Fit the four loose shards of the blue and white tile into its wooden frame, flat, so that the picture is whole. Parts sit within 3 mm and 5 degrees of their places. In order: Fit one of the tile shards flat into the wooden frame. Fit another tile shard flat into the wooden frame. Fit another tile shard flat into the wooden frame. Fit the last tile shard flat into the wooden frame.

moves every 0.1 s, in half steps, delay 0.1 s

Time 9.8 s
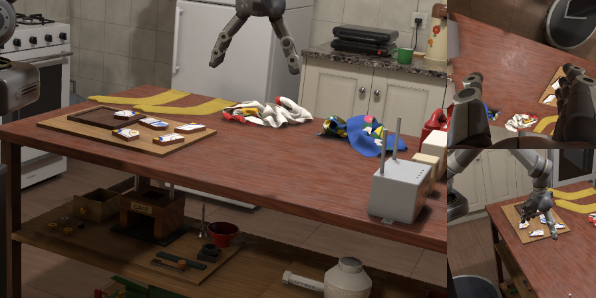C517 R521572643500600500402500521152t500408676i530590678m500590678r470590678e426490667

hold
Ri500503499r500503499
Ri500513494r500513494
Ri500520490r500520490
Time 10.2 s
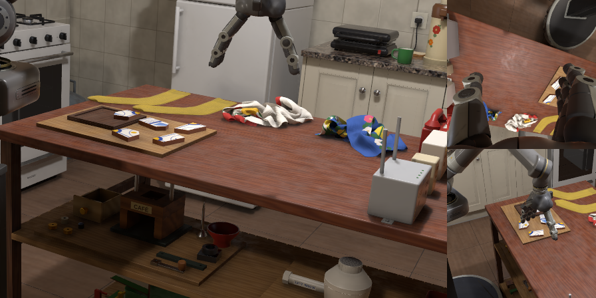C517 R521572643500600500402500521152t500408676i530595677m500590678r470595677e426490667

Ri500527483r500527483
Ri500521485r500521485
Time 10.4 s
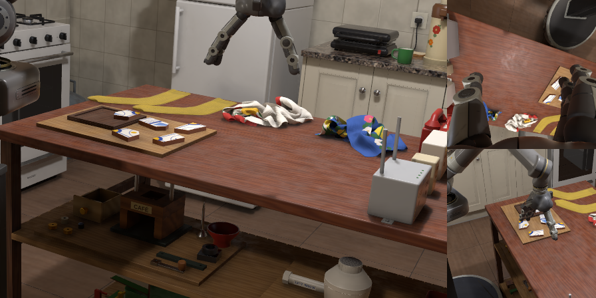C517 R521572643500600500402500521152t500407676i530611668m500590678r470611668e426490667

Ri500513490r500513490
Ri500507494r500507494
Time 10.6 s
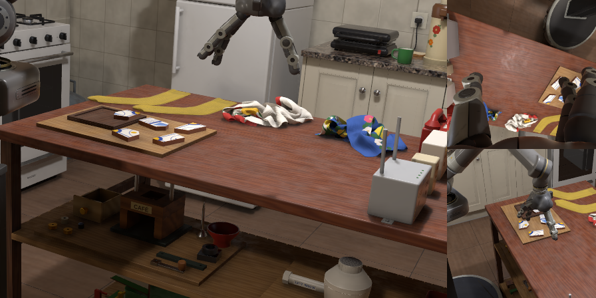C517 R521572643500600500402500521152t500407676i530622660m500590678r470622660e426490667

hold
hold
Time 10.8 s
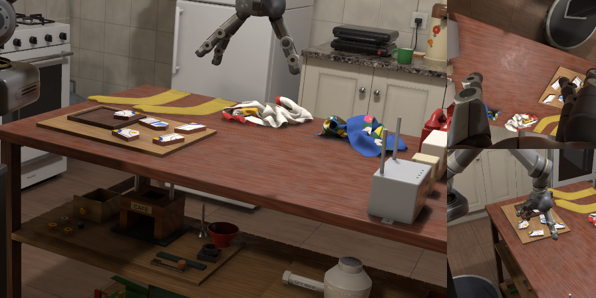C517 R521572643500600500402500521152t500407676i530624657m500590678r470624657e426490667

R492502510500498500500
R482508525500496500500
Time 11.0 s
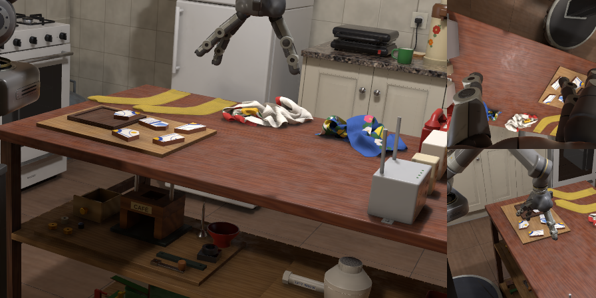C517 R520573644500600500402500521152t500407676i530625657m500590678r470625657e425490667

R464514549500492500500
R448520571500486500500
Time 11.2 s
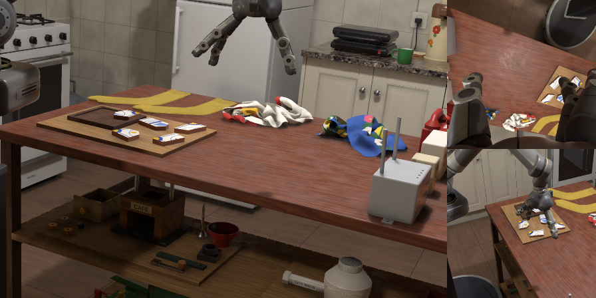C517 R517574649500600500402500518152t500407676i530625657m500590678r470625657e421489669

R436526587500482500500
R430528598500482500500
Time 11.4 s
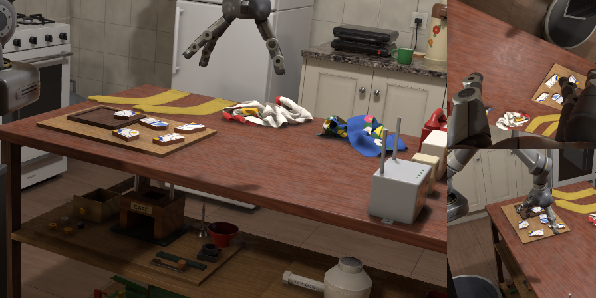C517 R510577658500600500401500511152t500407676i530625657m500590678r470625657e414486673

R427530601499482501500
R426530602499480501500
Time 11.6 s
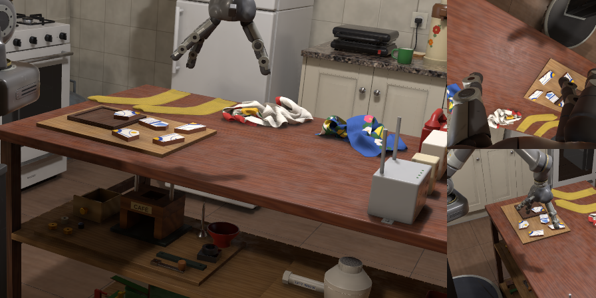C517 R502580669500600500400500504152t500407676i530625657m500590678r470625657e407485677

R426532603500480500500
R427530601501480501500
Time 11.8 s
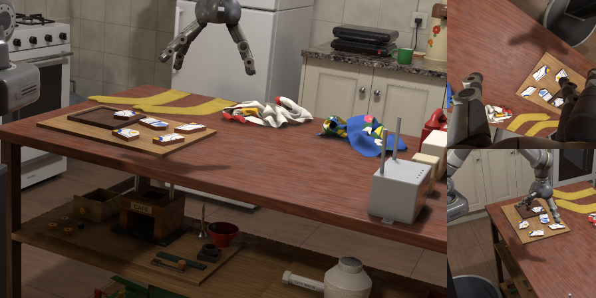C517 R494584681501600500400501496152t500407676i530625657m500590678r470625657e399484680

R430528596501482501500e452494516
R439526585500484500500e458498514
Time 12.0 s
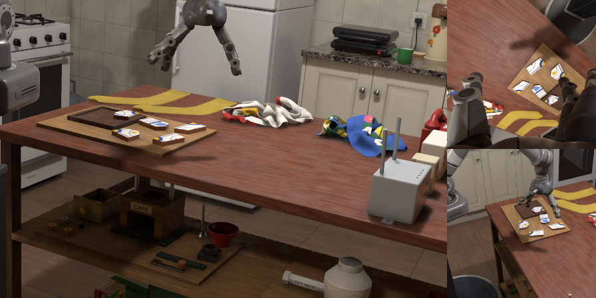C517 R486587691500600500401500489152t500407676i530625657m500590678r470625657e394483682

R451520568500488500500
R464516549501490501500
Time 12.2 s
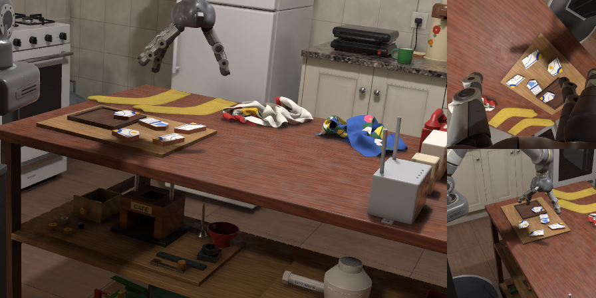C517 R480590699501600500401501484152t500407676i530625657m500590678r470625657e390484683

R479510530
R491504511
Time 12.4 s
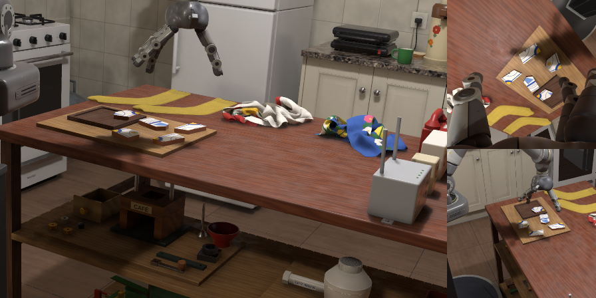C517 R478591703500600500402500482152t500407676i530625657m500590678r470625657e388484684

R497500503
R499498501500498500500
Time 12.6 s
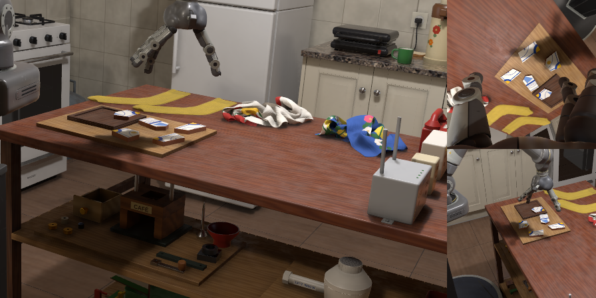C517 R477591703500600500402500482152t500407676i530625657m500590678r470625657e388484684

hold
hold
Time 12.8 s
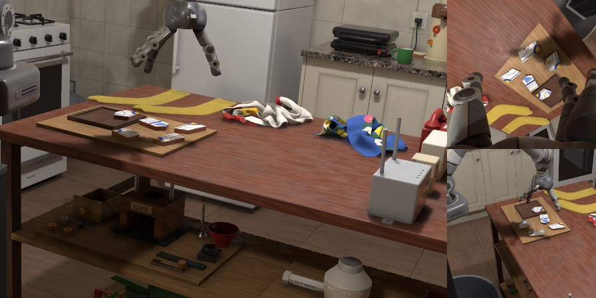C517 R477591703500600500402500481152t500407676i530625657m500590678r470625657e388484684

R500504500t500501500m500499500
R493520498500496500500t500509500m500491500
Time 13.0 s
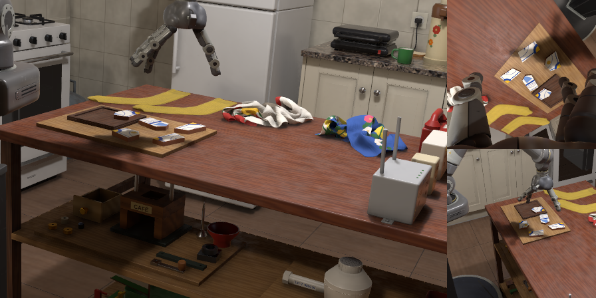C517 R477591704500600500402500481152t500408676i530625657m500590678r470625657e388484684

R482540498500490500500t500512500m500488500
R449556495500470500500t500511499m500489499
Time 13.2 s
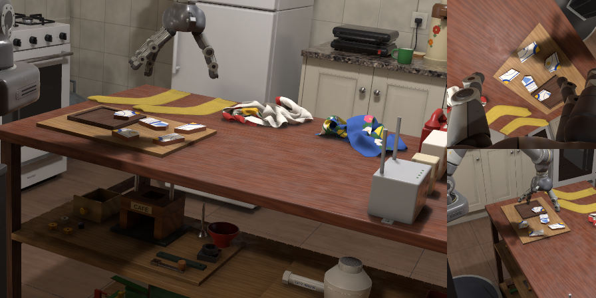C517 R475595703500600500403500477142t500415677i530625657m500581679r470625657e388484685

R416566490500450500500t500509499m500490499
R393568489500438500500t500507500m500489500
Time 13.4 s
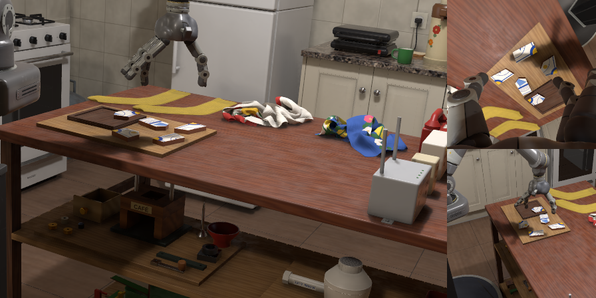C517 R467603702500600500409500460130t500421676i530625657m500575678r470625657e384482683

R389570490500434500500t500507500m500488500
R403576491499442501500t500507500m500488500
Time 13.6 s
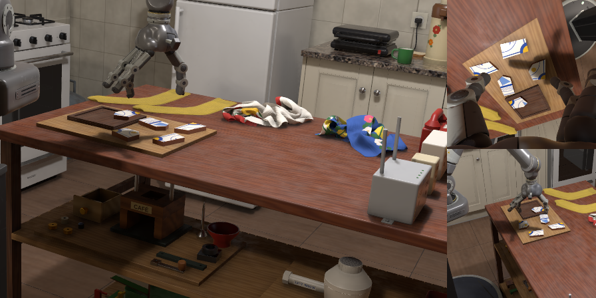C517 R454611701500600500422500438119t500425676i530625657m500567678r470625657e381479679

R424580493499456501500t500507500m500488500e504500499
R456570496499476501500t500508500m500488500e518512514
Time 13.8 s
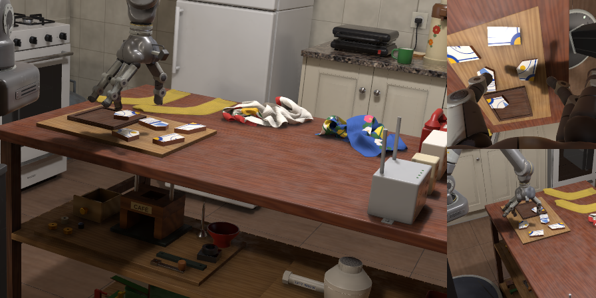C517 R445620700500600500434500425107t500429676i530625657m500560678r470625657e381479679

R485554498501492501500t500508499m500488500e520518522
R497532500501498501500t500509499m500488500e515514516
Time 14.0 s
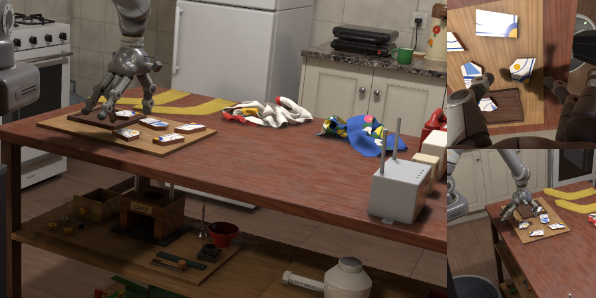C517 R443626700500600500437500422095t500434676i530625657m500553678r470625657e383481682

R500512500t500509500m500495500
R500502500t500509500m500495500
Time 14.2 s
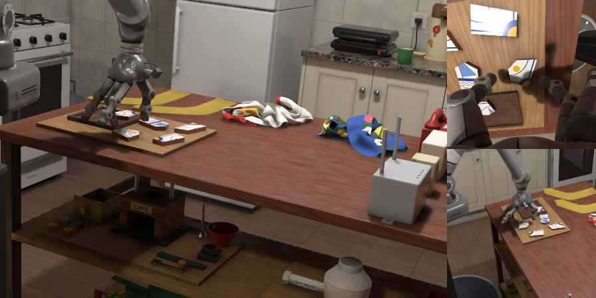C517 R443627700500600500438499422085t500439676i530625657m500547678r470625657e384482683

Rt500510500m500496500
Rt500510500
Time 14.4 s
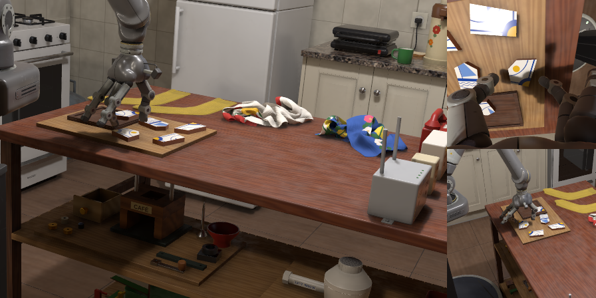C517 R443628700500600500437500422078t500444676i530625657m500545678r470625657e384482683

Rt500511500
Rt500504500i500498502m500491499r500498502
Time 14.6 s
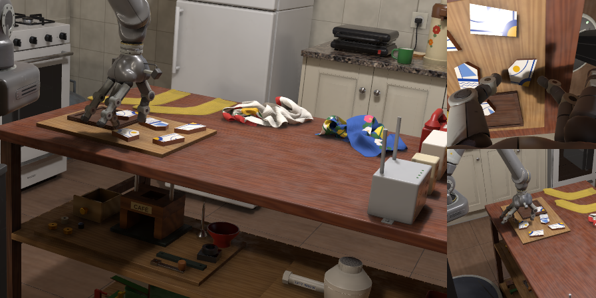C517 R443628700499600500437500422070t500450676i530625657m500543678r470625657e384482683

Rt500502500i500500501m500499500r500500501
R500502500t500504500m500497500
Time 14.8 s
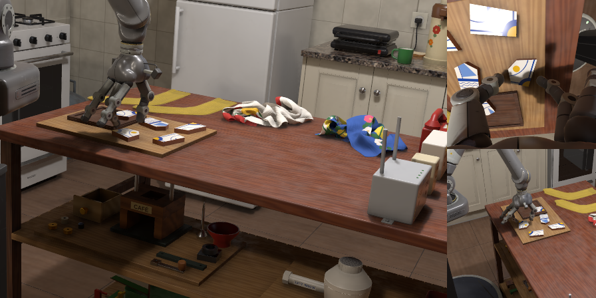C517 R443628700499600500437500422064t500452676i530624657m500539678r470624657e384482683

R497512503t500503500m500504500
R494526503500502500500m500503500
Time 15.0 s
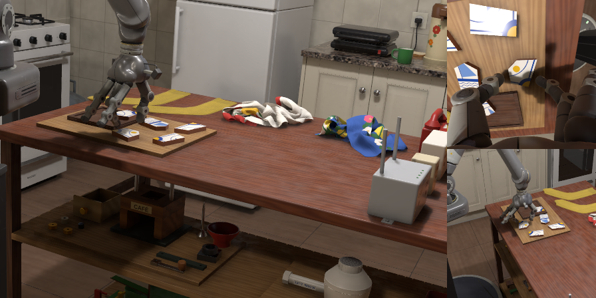C517 R443629700499600500437500422063t500454676i530624658m500540678r470624658e384482683

R497532503i500501499r500501499
R499530501
